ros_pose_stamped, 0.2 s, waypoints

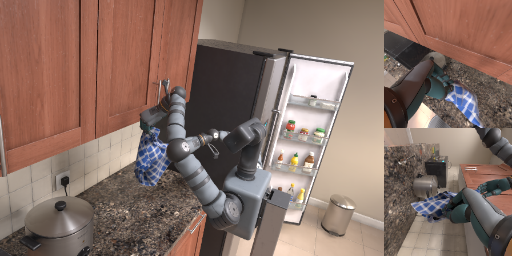R 430 -121 1267, 78 28 -57, -17 96 24, 0, tips 15 42 124, 22 49 125, 5 48 126, -12 47 121, -27 49 109. L 501 31 1434, 27 -40 -88, -63 -76 15, 0, tips 15 -35 124, 21 -50 125, 3 -49 126, -12 -47 122, -28 -49 109. Camera -118 1004 1886, 37 -86 -35, -89 -43 14
right_pose: {position: {x: 0.4304, y: -0.1213, z: 1.2672}, orientation: {x: -0.023, y: 0.884, z: 0.145, w: 0.443}}
right_gripper: {position: 0.0000}
right_thumb: {thumb_x: 0.0146, thumb_y: 0.0419, thumb_z: 0.1243}
right_index: {index_x: 0.0221, index_y: 0.0486, index_z: 0.1252}
right_middle: {middle_x: 0.0047, middle_y: 0.0483, middle_z: 0.1261}
right_ring: {ring_x: -0.0125, ring_y: 0.0470, ring_z: 0.1212}
right_little: {little_x: -0.0271, little_y: 0.0492, little_z: 0.1094}
left_pose: {position: {x: 0.5005, y: 0.0311, z: 1.4337}, orientation: {x: 0.918, y: -0.311, z: 0.195, w: 0.150}}
left_gripper: {position: 0.0000}
left_thumb: {thumb_x: 0.0151, thumb_y: -0.0345, thumb_z: 0.1237}
left_index: {index_x: 0.0213, index_y: -0.0498, index_z: 0.1255}
left_middle: {middle_x: 0.0028, middle_y: -0.0492, middle_z: 0.1263}
left_ring: {ring_x: -0.0125, ring_y: -0.0475, ring_z: 0.1216}
left_little: {little_x: -0.0276, little_y: -0.0487, little_z: 0.1091}

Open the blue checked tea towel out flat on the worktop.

right_pose: {position: {x: 0.4278, y: -0.1463, z: 1.2958}, orientation: {x: -0.009, y: 0.899, z: 0.188, w: 0.395}}
right_thumb: {thumb_x: 0.0213, thumb_y: 0.0812, thumb_z: 0.1008}
right_index: {index_x: 0.0178, index_y: 0.0265, index_z: 0.1137}
right_middle: {middle_x: 0.0050, middle_y: 0.0353, middle_z: 0.1182}
right_ring: {ring_x: -0.0125, ring_y: 0.0478, ring_z: 0.1211}
right_little: {little_x: -0.0279, little_y: 0.0499, little_z: 0.1094}
left_pose: {position: {x: 0.5015, y: 0.0270, z: 1.4245}, orientation: {x: 0.923, y: -0.297, z: 0.189, w: 0.153}}
left_thumb: {thumb_x: 0.0202, thumb_y: -0.0724, thumb_z: 0.1037}
left_index: {index_x: 0.0182, index_y: -0.0259, index_z: 0.1129}
left_middle: {middle_x: 0.0055, middle_y: -0.0356, middle_z: 0.1184}
left_ring: {ring_x: -0.0122, ring_y: -0.0476, ring_z: 0.1220}
left_little: {little_x: -0.0275, little_y: -0.0495, little_z: 0.1091}
